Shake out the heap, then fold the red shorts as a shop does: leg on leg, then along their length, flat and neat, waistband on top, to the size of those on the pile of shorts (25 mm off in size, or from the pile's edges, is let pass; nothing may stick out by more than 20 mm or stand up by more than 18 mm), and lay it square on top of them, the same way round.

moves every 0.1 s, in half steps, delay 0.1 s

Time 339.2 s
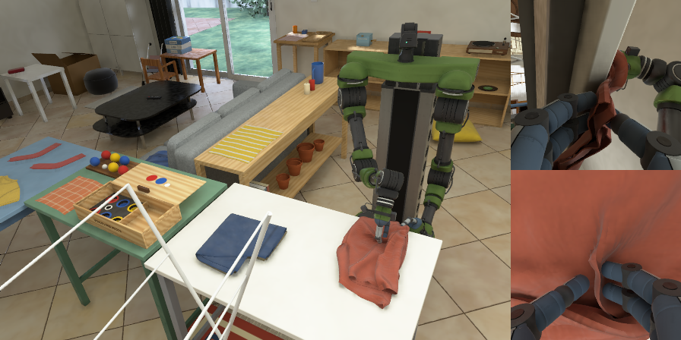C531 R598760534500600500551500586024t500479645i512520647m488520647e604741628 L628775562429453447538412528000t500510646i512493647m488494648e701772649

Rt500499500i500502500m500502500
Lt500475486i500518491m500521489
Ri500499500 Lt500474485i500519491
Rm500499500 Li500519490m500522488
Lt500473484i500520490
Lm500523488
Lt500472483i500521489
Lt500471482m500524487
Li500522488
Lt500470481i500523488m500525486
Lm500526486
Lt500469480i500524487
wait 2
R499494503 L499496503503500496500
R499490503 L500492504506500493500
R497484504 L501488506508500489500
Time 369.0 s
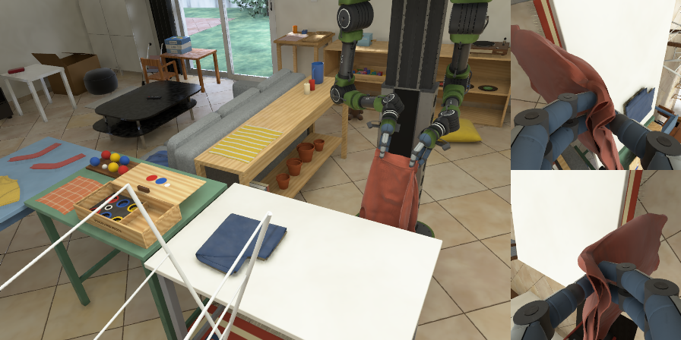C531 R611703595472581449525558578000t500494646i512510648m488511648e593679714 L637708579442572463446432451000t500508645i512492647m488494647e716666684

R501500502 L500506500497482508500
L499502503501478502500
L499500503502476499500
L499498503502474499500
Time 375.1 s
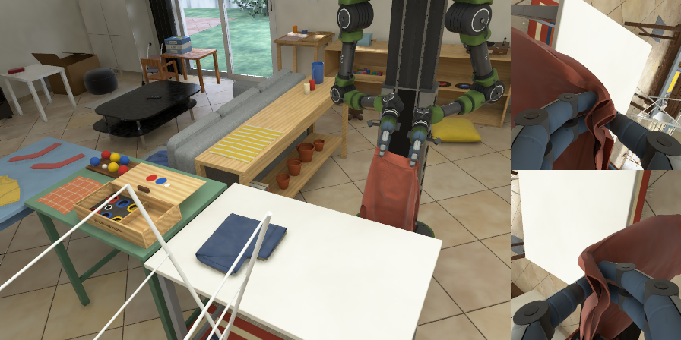C531 R611702594471580447524560577000t500494646i512510648m488511648e593679714 L636708578465568436480428434000t500508645i512492647m488494647e739668656

hold
R501504506
hold
hold
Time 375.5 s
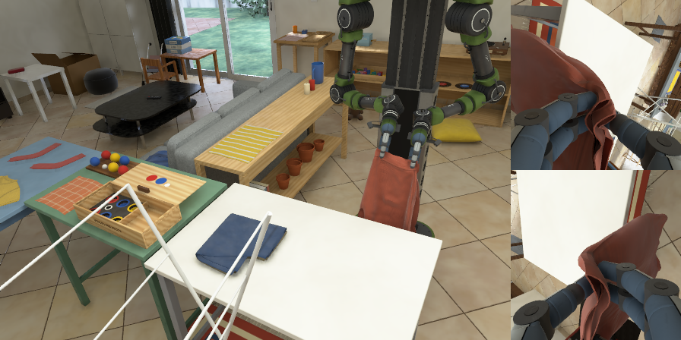C531 R611703595471580447524560577000t500494646i512510648m488511648e593679714 L637709579465568436480427434000t500508645i512492647m488494647e739668655

hold
hold
hold
hold
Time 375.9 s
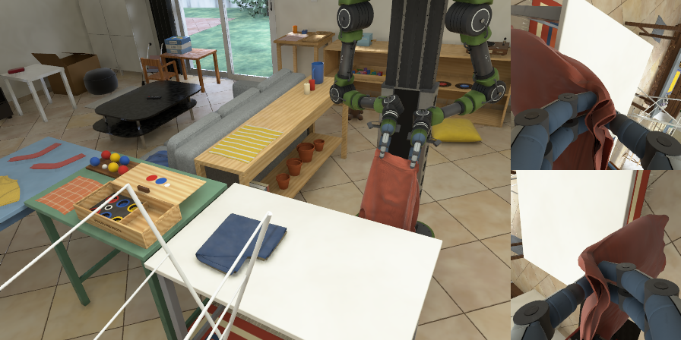C531 R611703595471580447524560577000t500494646i512510648m488511648e593679714 L637709578465568436480427434000t500508645i512492647m488494647e739668655

hold
L501500502
hold
hold
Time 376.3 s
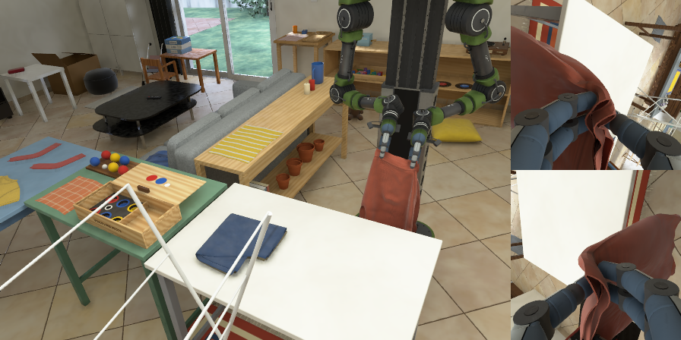C531 R611703595471580447524560577000t500494646i512510648m488511648e593679714 L637709579465568436480427434000t500508645i512492647m488494647e739668655

hold
hold
hold
hold
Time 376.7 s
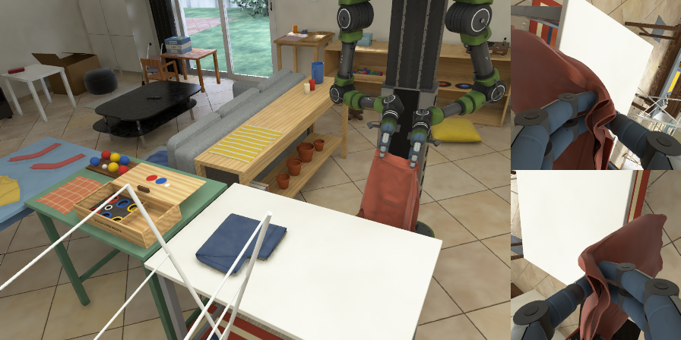C531 R611703595471580447524560577000t500494646i512510648m488511648e593679714 L637709579465568436480427434000t500508645i512492647m488494647e739668655

hold
hold
hold
hold
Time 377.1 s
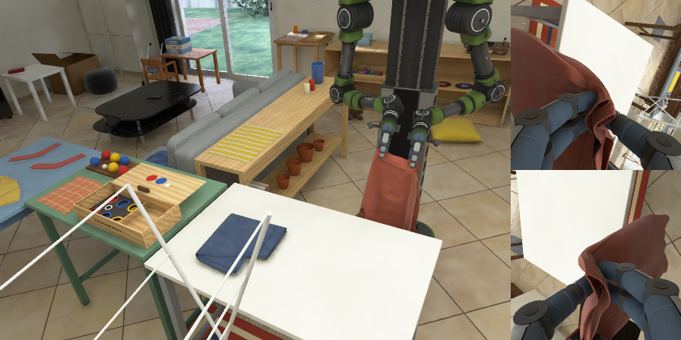C531 R611703595471580447524560577000t500494646i512510648m488511648e593679714 L637709579465568436480427434000t500508645i512492647m488494647e739668655

hold
hold
hold
hold
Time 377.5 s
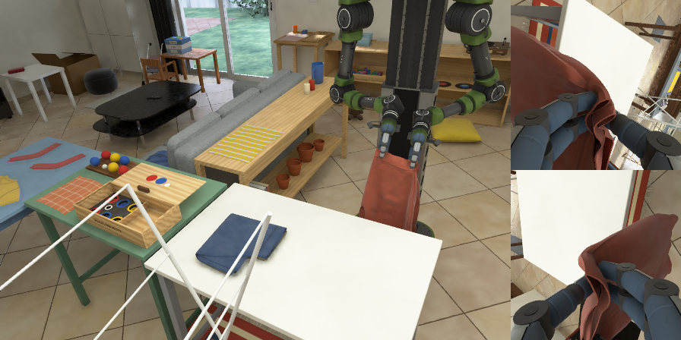C531 R611703595471580447524560577000t500494646i512510648m488511648e593679714 L637709579465568436480427434000t500508645i512492647m488494647e739668655

hold
R499500503
R499506503e500508500 L503506501e500506504
R499518503e500518500 L503518501e500518504
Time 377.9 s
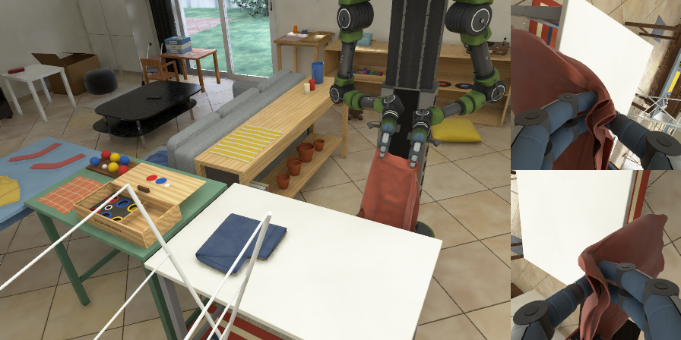C531 R611704595471580447524560577000t500494646i512510648m488511648e593679714 L637709579465568436480427434000t500508645i512492647m488494647e739668655

R499534503e500534500 L502534499e500534504
R499550503e500546500 L502550499e499546503
R499564503e499554503 L500564500e499554503
R499566503e499556503 L500568500e498558501
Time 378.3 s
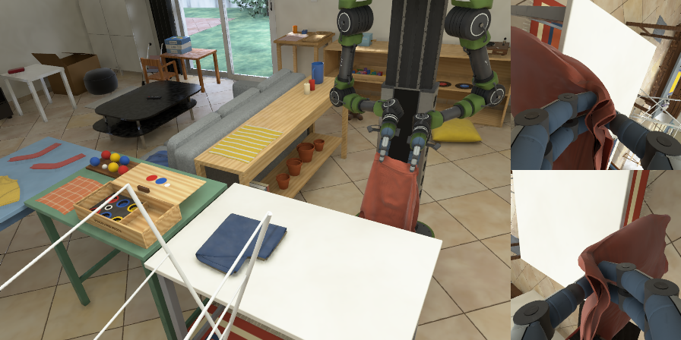C531 R611709595471580447524560577000t500494646i512510648m488511648e593683714 L637714579465568436480428434000t500508645i512492647m488494647e739671655

R499564503e499558503 L500564500e499558503
R499560503e498558501 L501560502e501558502
R499558503e500558500 L503558501e501558502
R499558503e498558501 L503558501e501558502
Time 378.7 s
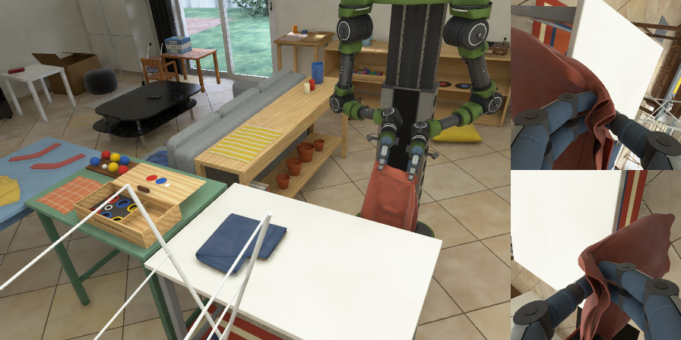C531 R611720595471580447524560577000t500494646i512510648m488511648e593694714 L637726579465568436480428434000t500508645i512492647m488494647e739683655

R499558503e498558501 L502558499e500558504
R499558503e498558501 L500558500e499558503
R499558503e498558501 L500558500e499558503
R500556504e498558501 L501556502e501558502
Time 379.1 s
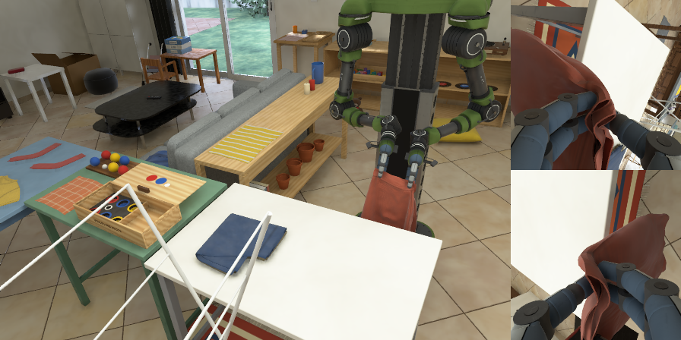C531 R611728595471580447524560577000t500494646i512510648m488511648e593700714 L637734579465568436480428434000t500508645i512492647m488494647e739689655

R500556504e498558501 L503556501e502558504
R500558504e498558501 L503556501e502558504
R499558503e500558500 L502556499e502558504
R499556503e500558500 L500554500e501558502
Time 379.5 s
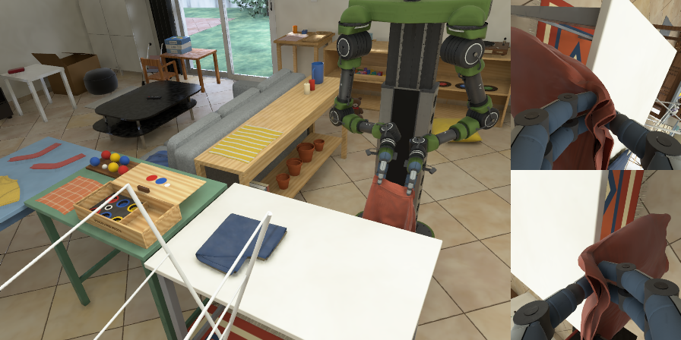C531 R611737595471580447524560577000t500494646i512510648m488511648e593709714 L637742579465568436480428434000t500508645i512492647m488494647e739698655

R499548503e500558500 L500546500e502556504
R497534504e500548500 L500534500e502546504
hold
hold
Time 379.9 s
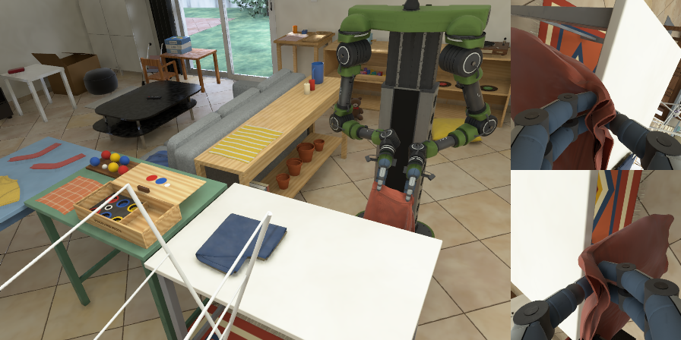C531 R611744595471580447524560577000t500494646i512510648m488511648e593718714 L637749579465568436480428434000t500508645i512492647m488494647e739707655

R499502503
hold
hold
hold
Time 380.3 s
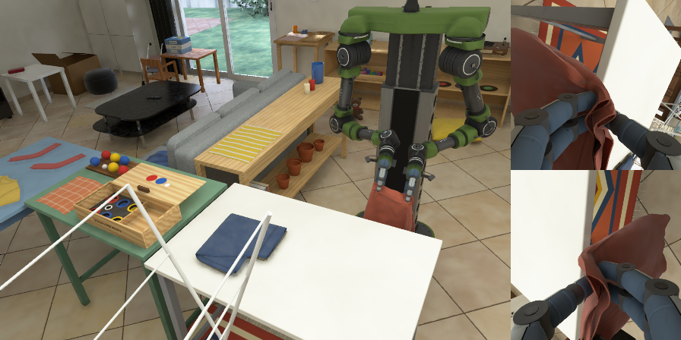C531 R611745595471580447524560577000t500494646i512510648m488511648e593720714 L637750579465568436480427434000t500508645i512492647m488494647e739709655

B505500500
B516499500
B530498500
B543497499
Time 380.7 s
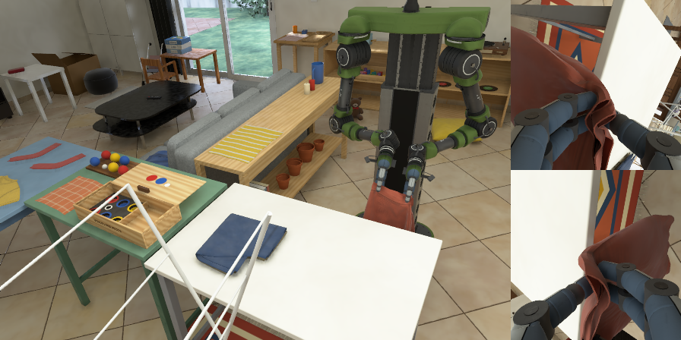C531 R609744591470579447523560576000t500494646i512510648m488511648e589720710 L634749575465568435480427435000t500508645i512492647m488494647e736709651

B553497499
B559496499
B560496500
B558497500
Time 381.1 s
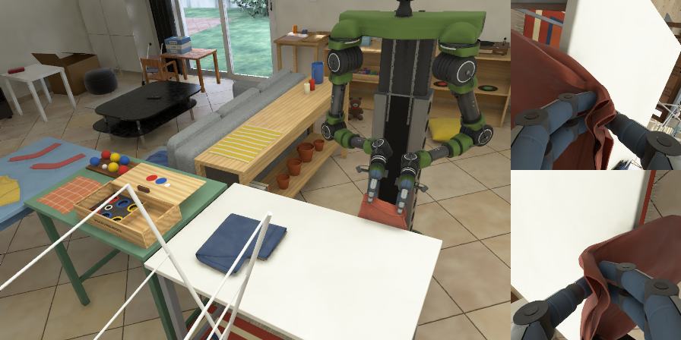C531 R595745573470580447524560577000t500494646i512510648m488511648e580720696 L621750557465568436480428434000t500508645i512492647m488494647e725709636

B551497499
B541497499
B528498500
B514500500
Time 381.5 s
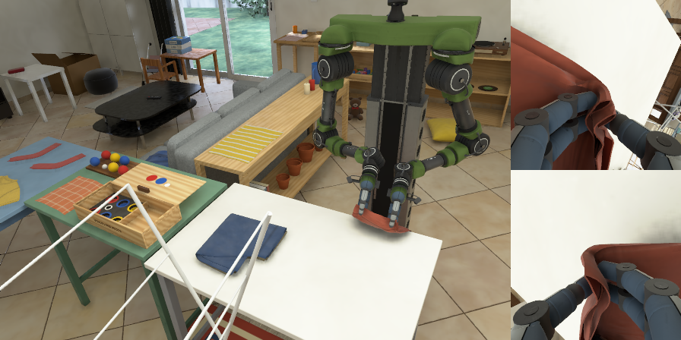C531 R583745557471580447524559577000t500494646i512510648m488511648e566720678 L609750541465568436480428434000t500508645i512493647m488494647e713709619

hold
hold
hold
hold
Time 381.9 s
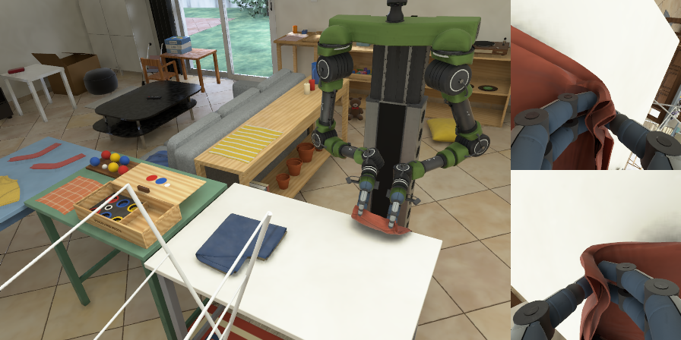C531 R583744556470579447524560576000t500494646i512510648m488511648e564720675 L609750540465568436480427434000t500508645i512493647m488494647e711708615

hold
hold
hold
L503500501
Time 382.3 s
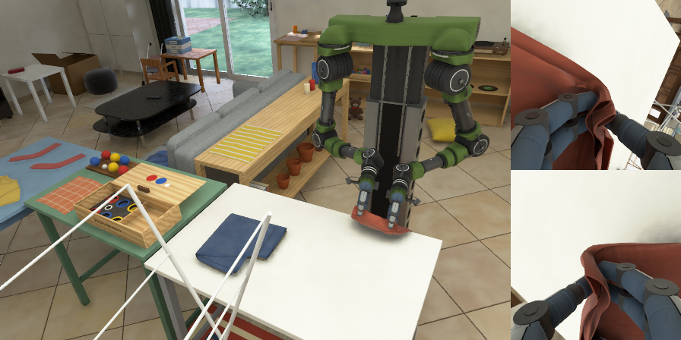C531 R582745556470580447524560577000t500494646i512510648m488511648e565720675 L608750539465568436480428434000t500508645i512493647m488494647e711709616

hold
hold
hold
R500500500 L500500500
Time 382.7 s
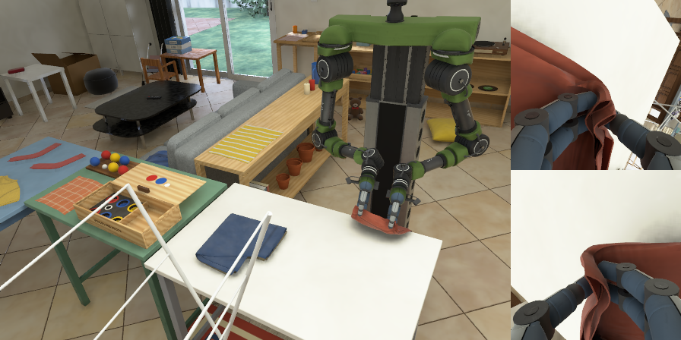C531 R582745556470580447524560577000t500494646i512510648m488511648e565720675 L608750540465568436480427434000t500508645i512493647m488494647e711709616

hold
hold
hold
hold
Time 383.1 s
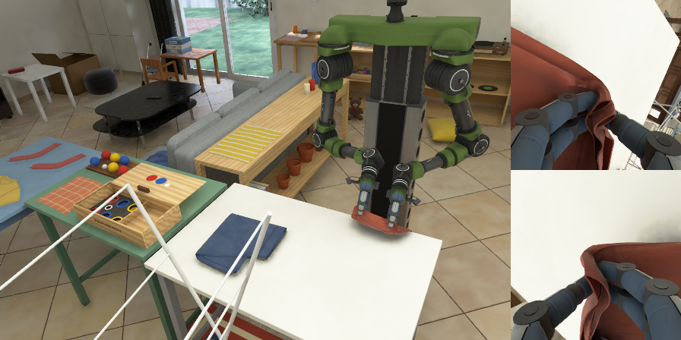C531 R583745556470580447524560577000t500494646i512510648m488511648e565720675 L608750540465568436480427434000t500508645i512493647m488494647e711709616

hold
hold
hold
hold
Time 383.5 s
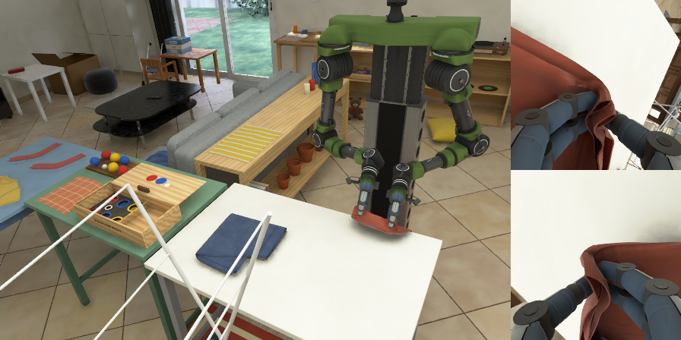C531 R583745556470580447524560577000t500494646i512510648m488511648e565720675 L608750540465568436480427434000t500508645i512493647m488494647e711709616

hold
hold
hold
hold
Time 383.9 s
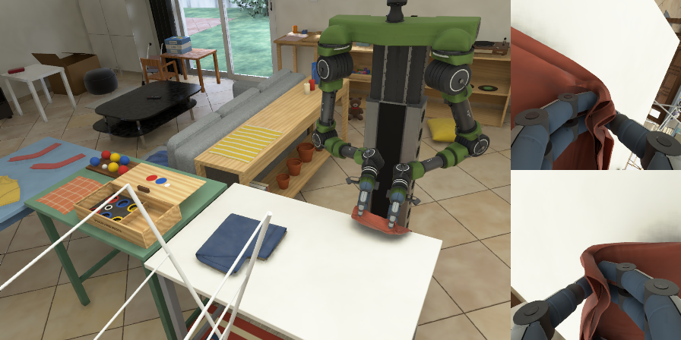C531 R583745556470580447524560577000t500494646i512510648m488511648e565720675 L608750540465568436480427434000t500508645i512493647m488494647e711709616

hold
hold
hold
hold
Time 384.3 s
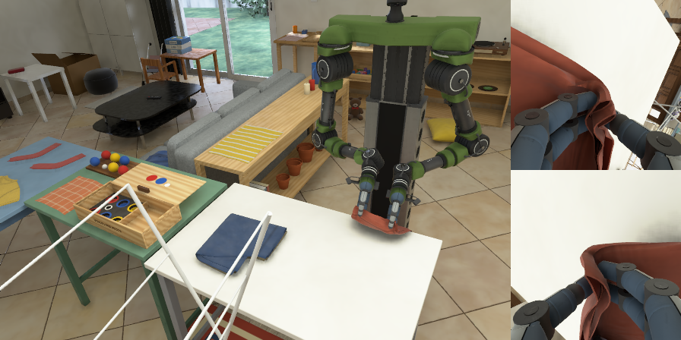C531 R583745556470580447524560577000t500494646i512510648m488511648e565720675 L608750540465568436480427434000t500508645i512493647m488494647e711709616

hold
hold
hold
hold
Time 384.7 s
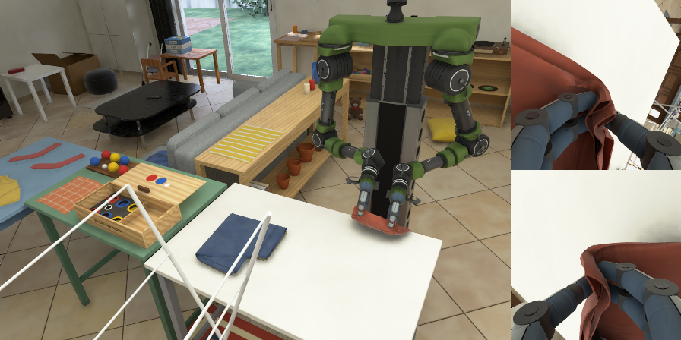C531 R583745556470580447524560577000t500494646i512510648m488511648e565720675 L608750540465568436480427434000t500508645i512493647m488494647e711709616

hold
hold
hold
hold
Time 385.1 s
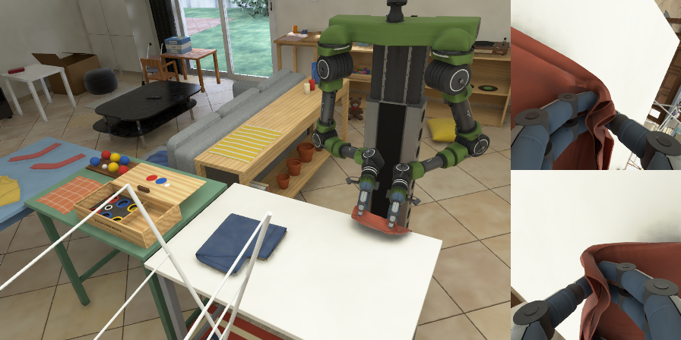C531 R583745556470580447524560577000t500494646i512510648m488511648e565720675 L608750540465568436480427434000t500508645i512493647m488494647e711709616

hold
hold
hold
hold
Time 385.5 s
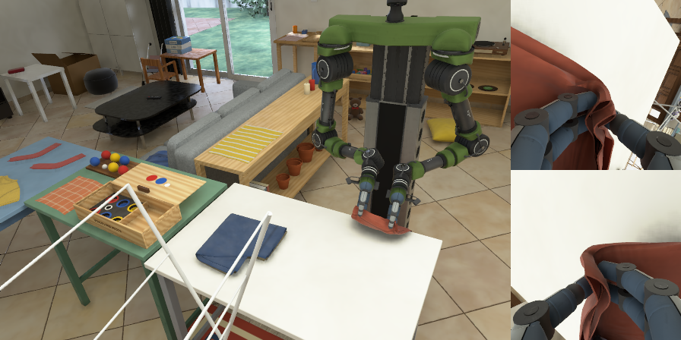C531 R583745556470580447524560577000t500494646i512510648m488511648e565720675 L608750540465568436480427434000t500508645i512493647m488494647e711709616

hold
hold
hold
hold
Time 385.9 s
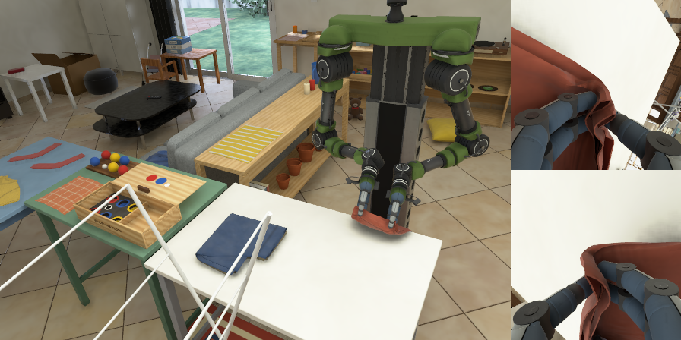C531 R583745556470580447524560577000t500494646i512510648m488511648e565720675 L608750540465568436480427434000t500508645i512493647m488494647e711709616

hold
hold
hold
hold
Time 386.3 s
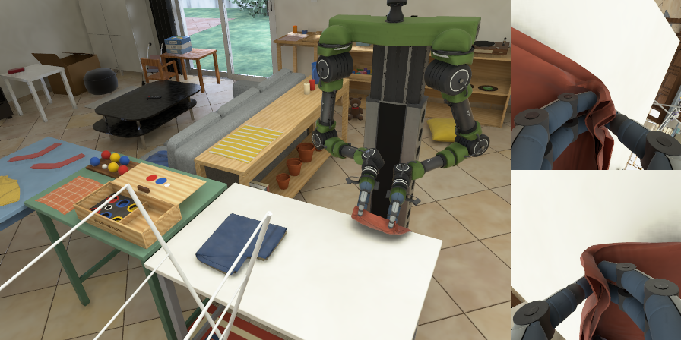C531 R583745556470580447524560577000t500494646i512510648m488511648e565720675 L608750540465568436480427434000t500508645i512493647m488494647e711709616

hold
R493500494 L494500492
R489502485497500499500 L488500484499500498500
R482504475 L484500475501500497500
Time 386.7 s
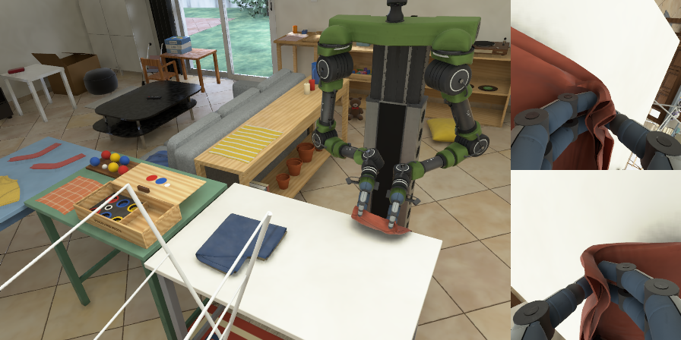C531 R582745555470580447524560577000t500494646i512510648m488511648e565720675 L608750539465568436480427434000t500508645i512493647m488494647e711709616

R479506470 L478500468
R475506465497500499500 L476500463500500496500
R473508462496500497500 L474500459500500496500
R471508456 L471502456500500496500
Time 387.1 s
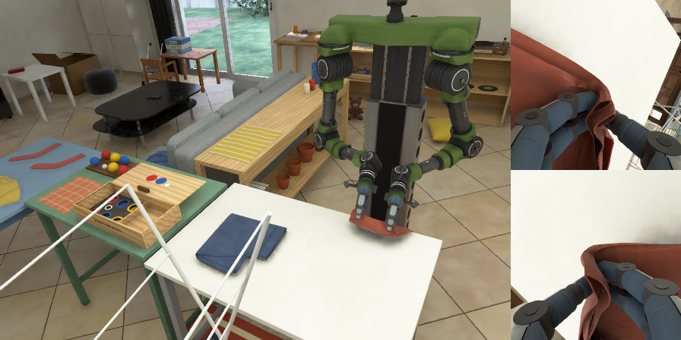C531 R579746550471579446525561576000t500494646i512510648m488511648e567721673 L604750534467569436478428434000t500508645i512493647m488494647e704712617

R469508453496498497500 L469502453500500496500
R466508450495498498500 L467502449502500495500
R464508446 L466500445502500495500
R463508444495500498500 L462500443502500495500
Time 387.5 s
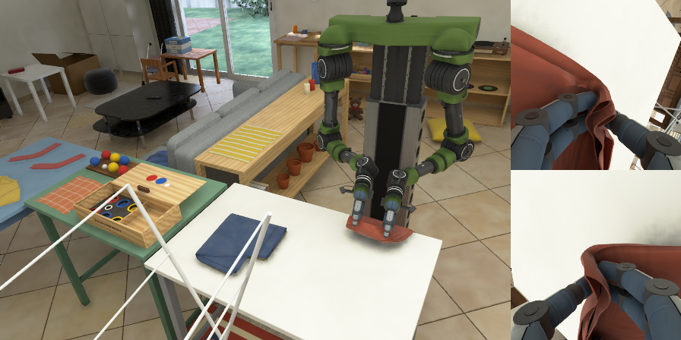C531 R574747542473578444525562575000t500494646i512510648m488511648e570721669 L599751526468571437476430433000t500508645i512493647m488494647e695715617

R462508443495500498500 L461498441500500496500
R460506439494500496500 L460498439500500496500
R458506438 L460498437500500496500
R457504436496498497500 L459498435500500496500
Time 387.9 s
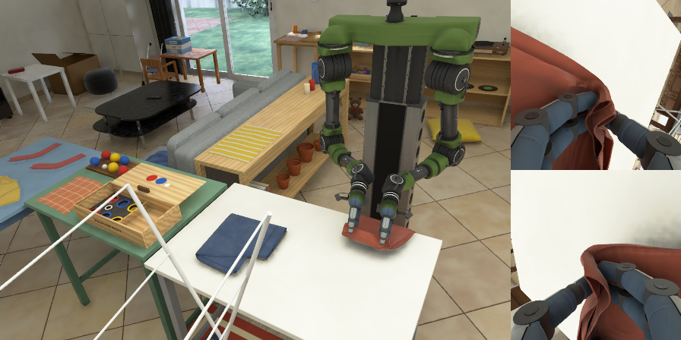C531 R568749534474578443526563573000t500494646i512510648m488511648e572722664 L594751518470572437474431433000t500508645i512493647m488494647e688718614

R458502434 L458498434501500497500
R457502432499500498500 L458498434501500497500
R454502431499500498500 L457496432501500497500
R454502429 L457496432
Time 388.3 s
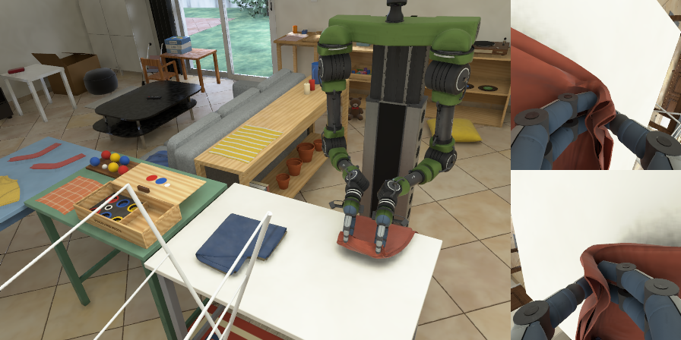C531 R561750522475578442527563573000t500494646i512510648m488511648e573722653 L587751507472573438473432432000t500508645i512493647m488494647e675721607

R454502429499500498500 L454496431
R454500431501500497500 L454498431501500497500
R454500431 L454498431
R454500431501500497500 L456498430
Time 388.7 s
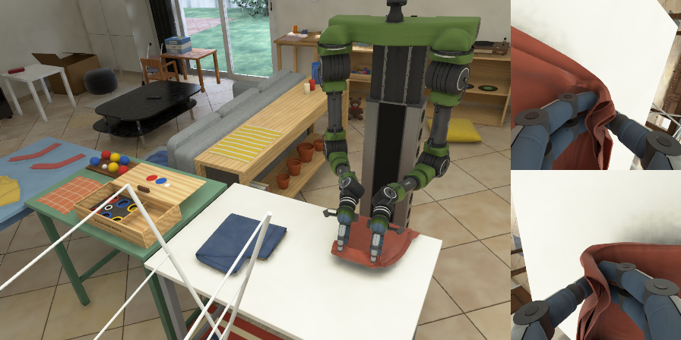C531 R554750512476578442527563573000t500494646i512510648m488511648e573721645 L580751497473574438472432432000t500508645i512493647m488494647e668722601

R454500431 L457496432499500498500
R454498431501500497500 L457496432499500498500
R455498433 L458496434501500497500
R455496433501500497500 L459496435
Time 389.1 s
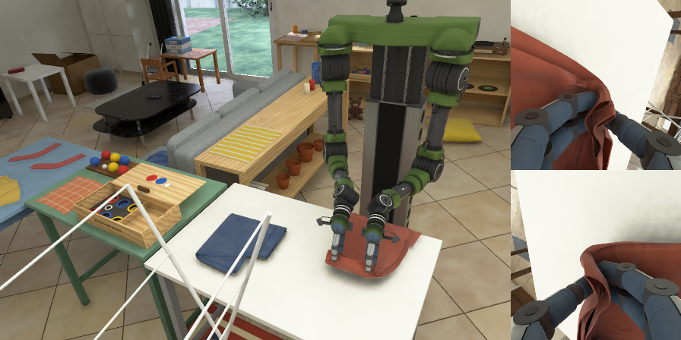C531 R547751501477579443528562574000t500494646i512510648m488511648e571718634 L574751486473574438471433432000t500508645i512493647m488494647e658721593

R458498434501500497500 L459496435504500498500
R457496436 L460496437504500498500
R460496439504500498500 L460494439504500498500
R460496442 L464494442504500498500
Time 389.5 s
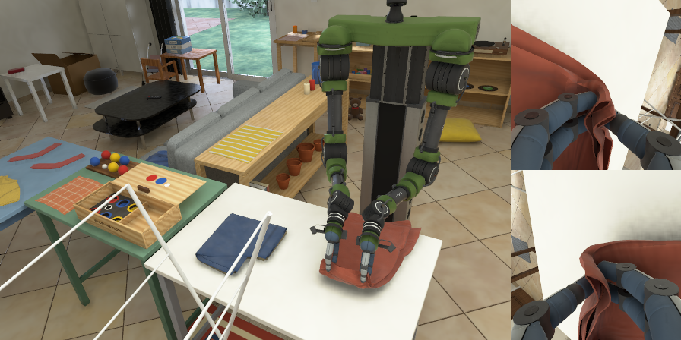C531 R540751490478580444529560574000t500494646i512510648m488511648e568713620 L566751475474576440470435430000t500508645i512492647m488494647e647718582

R462496443504500498500 L465494444504500498500
R464496446504500498500 L467494447504500498500
R466496450504500498500 L468494451504500498500
R467494453504500498500 L470494454
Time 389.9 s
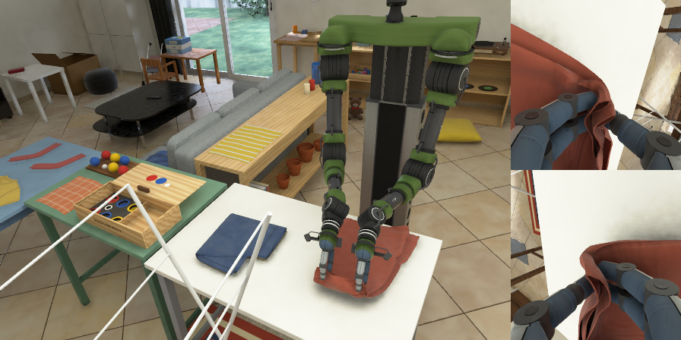C531 R535750482479581445530559575000t500494646i512510648m488511648e566709612 L561751467475577441470436429000t500508645i512492647m488494647e642715575

R471496456504500498500 L473494455502500499500
R474496459 L474494459502500499500
R476496463502500499500 L476492463502500499500
R477496469502500499500 L480494467502500499500
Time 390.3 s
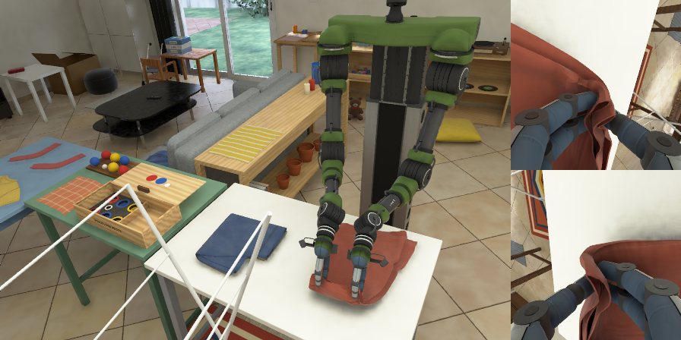C531 R530750474479582447530557576000t500494646i512510648m488511648e562701601 L556750459476578442469437428000t500508645i512492647m488494647e635710567

R481494474502500499500 L483494473502500499500
R488494484
L494494492
R497498499
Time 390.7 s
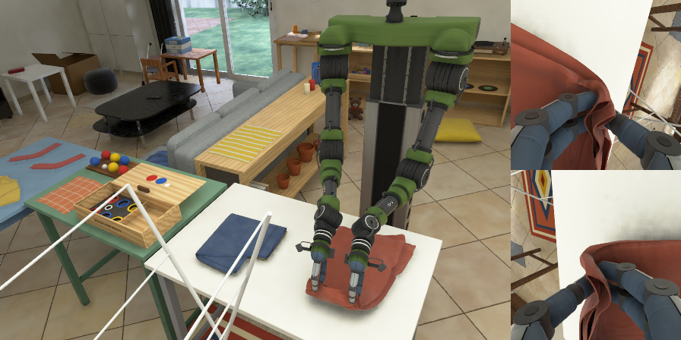C531 R527750470480583448530556577000t500494646i512510648m488511648e561697597 L554750456476579443469438428000t500508645i512492647m488494647e632708564

hold
R499496503
hold
hold
R498492501 L497492499
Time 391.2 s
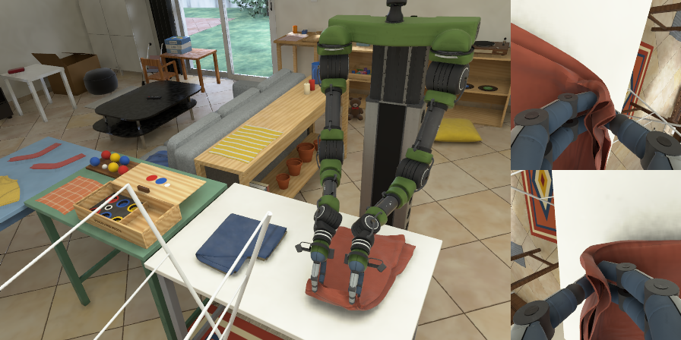C531 R527750470480583448530556577000t500494646i512510648m488511648e560697596 L554750456476579443469438428000t500508645i512492647m488494647e632708563

R497484499 L496486495
R496476497 L494478492498502501500
R494470496498502501500 L493472490
R493466494 L492466488
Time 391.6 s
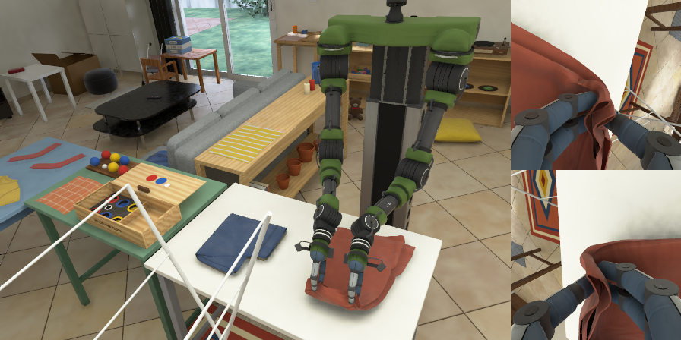C531 R526748469480583448530556577000t500494646i512510648m488511648e560696596 L553748455476578443469438428000t500508645i512492647m488494647e631707563

R492462493497502504500 L490462487496502502500
R492458493 L489458485496504502500
R492456493496502502500 L488456484
R490454493496502502500 L487452482496504502500
